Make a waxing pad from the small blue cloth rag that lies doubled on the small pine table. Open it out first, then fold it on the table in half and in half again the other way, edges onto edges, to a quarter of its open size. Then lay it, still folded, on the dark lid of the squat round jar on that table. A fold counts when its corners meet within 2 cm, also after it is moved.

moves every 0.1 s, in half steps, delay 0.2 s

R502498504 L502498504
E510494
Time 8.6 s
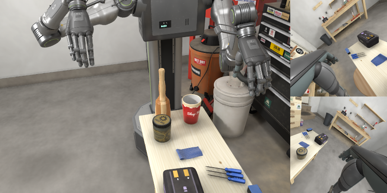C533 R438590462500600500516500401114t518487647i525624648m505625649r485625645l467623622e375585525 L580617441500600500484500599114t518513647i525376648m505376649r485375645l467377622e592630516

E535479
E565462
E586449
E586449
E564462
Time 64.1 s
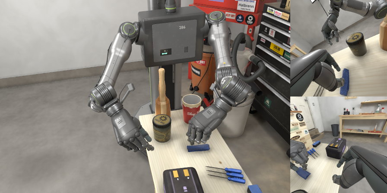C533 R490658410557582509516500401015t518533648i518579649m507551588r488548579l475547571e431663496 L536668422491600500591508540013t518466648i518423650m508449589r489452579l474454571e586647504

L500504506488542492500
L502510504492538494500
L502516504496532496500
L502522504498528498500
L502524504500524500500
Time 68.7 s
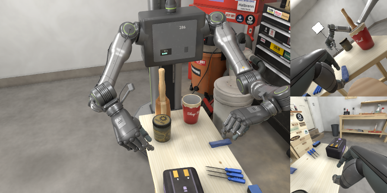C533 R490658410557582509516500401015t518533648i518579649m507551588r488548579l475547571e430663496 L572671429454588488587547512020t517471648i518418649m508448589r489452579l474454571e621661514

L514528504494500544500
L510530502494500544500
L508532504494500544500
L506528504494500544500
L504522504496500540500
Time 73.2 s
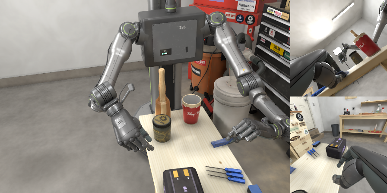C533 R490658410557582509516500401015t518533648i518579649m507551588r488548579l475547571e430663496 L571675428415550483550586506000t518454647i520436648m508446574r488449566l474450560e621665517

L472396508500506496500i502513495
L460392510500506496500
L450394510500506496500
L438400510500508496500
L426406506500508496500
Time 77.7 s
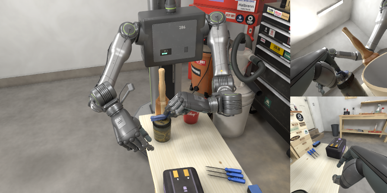C533 R490658410557582509516500401015t518533648i518579649m507551588r488548579l475547571e431663496 L511650441423564501564577495000t518454647i520436648m508446574r488449566l474450560e585663512

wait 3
L500496504t501489496i502511496m500500501r500500501l500500501
R500496502 L500494504t501495498i501504498m500500502r500501502l500500503
R498494502 L500492504t500504501i499494501m500501507r500501506l501502508
L502492502m499502512r500502506l501502506
R496492502 L504492502t499509501i498490501
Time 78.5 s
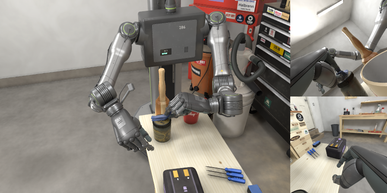C533 R490658410557582509516500401015t518533648i518579649m507551588r488548579l475547571e431663496 L511650441423564501564577495000t518454647i520436648m508447576r488449568l474450562e585663512

R496492502t500499500i500501500 L506494502t499504501i499496501r500501503l500500502
R496490500 L510498502t500505500i499495500m500500503l500500502
R494490500t500498500i500502500 L512500502t500501500i500499500r500500502
R492488500 L516504502t500504500i499496500r500500502l500500502
R490486500t500498500 L518504502t500501500i500499500r500500502
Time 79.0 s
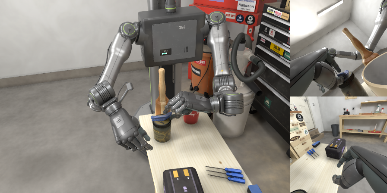C533 R489657410557582509516500401016t518532648i518580649m507552589r488548579l475547571e430662496 L512650441423564501564577495006t518462648i518427649m507448588r488451575l474452569e586663512

R488484498 L520502502t500505500i499496500r500500502l501501501
R486482498t500498500i499502500 L520496500t500501500i500499500r500501502
R482480498 L524492500t501504500i500495500
R480478498i500502500 L528484500t501501500i500498500l500500501
R478476496i500501500 L536466496500498500500t500504500i499495500
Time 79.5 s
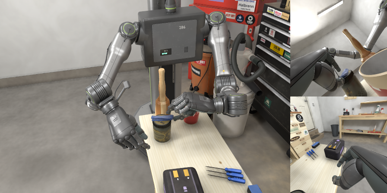C533 R486654409557582509516500401019t517530648i518581649m507552589r488548579l475547571e428660496 L515650441423564501564577495011t517465648i518424649m507448589r488452578l475453570e588664512

R478474496t500498500i500502500 L542446492500496500500t500501500i500498500
R476472496 L554426486500494498500t500504500i500495500
R474472496 L564414486500492496500t500505500i500495500
R472470494i500501500 L576414490500490494500
R474470494 L584422494500490492500
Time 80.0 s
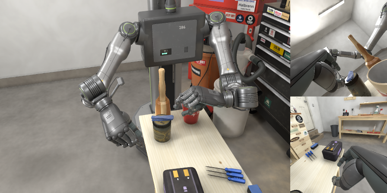C533 R481650408557582509516500401022t517528648i518584649m507552589r488548579l475547571e425656495 L524641439424565499565576496018t518469648i518419649m507448589r488452578l474453571e594660510

R480478496 L596434501500492490500
L596442505500492488500
L572462506
L538480504
hold
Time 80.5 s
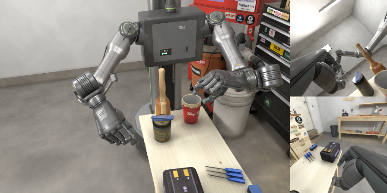C533 R477646406557582509516500401023t517527648i518584649m507552589r488548579l475547571e422651494 L544626438429570494570571501023t518473648i518416649m507448589r488452578l474453571e610651507

hold
hold
L502498504
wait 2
R504496504
hold
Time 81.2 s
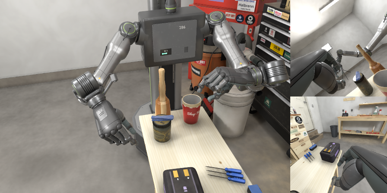C533 R476646406557582509516500401023t517527648i518584649m507552589r488548579l475547571e422651494 L546625438429571494571571501023t518473648i518416649m507448589r488452578l474453571e611650507

hold
hold
hold
hold
hold
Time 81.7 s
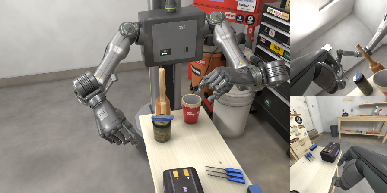C533 R477646406557582509516500401023t517527648i518584649m507552589r488548579l475547571e422651494 L546625438429571494571571501023t518473648i518416649m507448589r488452578l474453571e611650507

hold
hold
hold
hold
hold
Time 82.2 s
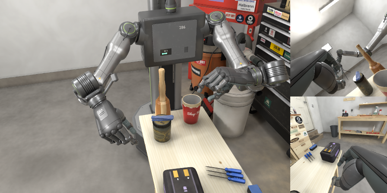C533 R477646406557582509516500401023t517527648i518584649m507552589r488548579l475547571e422651494 L546625438429571494571571501023t518473648i518416649m507448589r488452578l474453571e611650507

done
